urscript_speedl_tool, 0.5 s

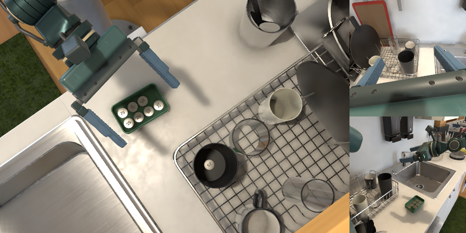R -47 588 76, 68 36 -64, -65 -11 -75, 110. Camera 1826, 0 99 11, 100 0 0

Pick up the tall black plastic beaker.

speedl(in_tool([-0.137, 0.021, 0.151, 0.62, -0.12, -0.18]), a=5)
rq_move(0)
